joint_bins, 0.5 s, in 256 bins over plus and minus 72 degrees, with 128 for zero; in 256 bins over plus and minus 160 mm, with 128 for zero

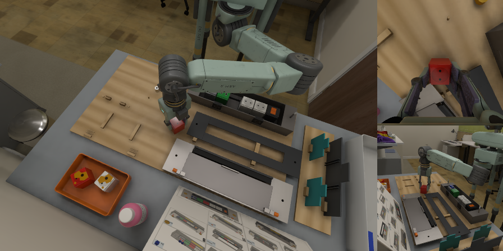R joints -43 105 75 110 71 98 62, 654 -108 55, 0 0 -100, -74 67 0, 44. Torso joints 601. Base. Camera 920 -17 624, -42 -7 -90, -24 97 4

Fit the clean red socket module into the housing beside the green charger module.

118 133 118 132 119 133 118 84 128 128 128 128
